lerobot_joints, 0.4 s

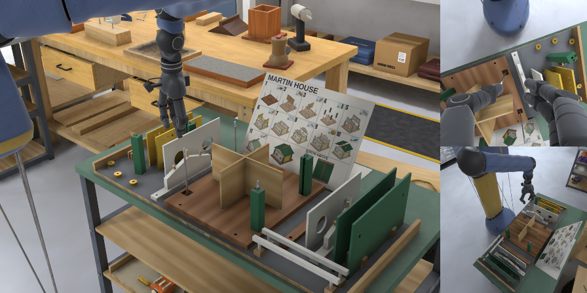R joints 97 31 -116 120 -66 -6 105, 606 -93 251, 0 3 -100, 30 95 3, 40, tips 0 -32 177, 15 30 178, -15 30 178. Torso joints 883. Base. Camera -245 -1243 968, 58 65 -49, 73 -68 -3
{"j1.pos": 97.5, "j2.pos": 30.6, "j3.pos": -116.1, "j4.pos": 120.5, "j5.pos": -65.9, "j6.pos": -5.6, "j7.pos": 104.7, "grip.pos": 26, "thumb_x.pos": 0.0, "thumb_y.pos": -32.5, "thumb_z.pos": 177.0, "index_x.pos": 15.2, "index_y.pos": 30.3, "index_z.pos": 178.2, "middle_x.pos": -15.2, "middle_y.pos": 30.2, "middle_z.pos": 177.8, "t1.pos": 882.9, "forward.pos": 0.0, "left.pos": 0.0, "turn_left.pos": 0.0}

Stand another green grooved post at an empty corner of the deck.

{"j1.pos": 95.4, "j2.pos": 18.9, "j3.pos": -115.7, "j4.pos": 115.6, "j5.pos": -64.5, "j6.pos": -5.3, "j7.pos": 89.6, "grip.pos": 26, "thumb_x.pos": 0.0, "thumb_y.pos": -32.4, "thumb_z.pos": 177.0, "index_x.pos": 15.2, "index_y.pos": 30.4, "index_z.pos": 178.2, "middle_x.pos": -15.2, "middle_y.pos": 30.3, "middle_z.pos": 177.8, "t1.pos": 880.1, "forward.pos": 0.0, "left.pos": 0.0, "turn_left.pos": 0.0}
